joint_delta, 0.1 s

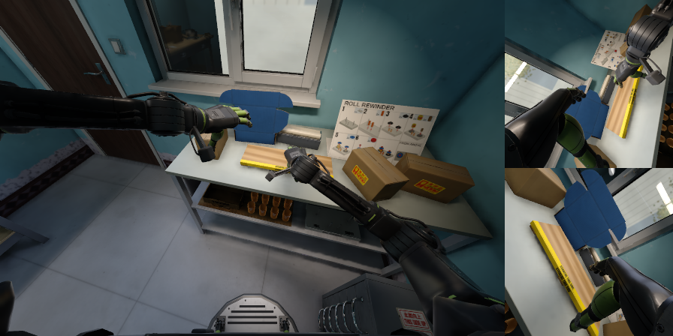R joints 44 31 -53 102 5 -75 39, 590 -165 138, 33 -26 -91, 94 18 29, 96, tips 15 -12 123, 21 104 125, 4 106 125, -12 107 122, -28 104 103. L joints 124 40 -122 115 52 -29 46, 532 65 325, 47 -5 -88, -53 78 -33, 96, tips 15 23 117, 21 -117 118, 4 -117 119, -13 -118 115, -28 -115 95. Torso joints 461. Base. Head 0 46. Camera 101 0 631, 70 0 -72, 0 -100 0

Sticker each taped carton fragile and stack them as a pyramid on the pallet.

R502497499491502504498500t500500500i500502500m500500500r500500500l500501500 L498496497492504506496500t500500500i500500500m500500500r500500500l500500500 B520501488
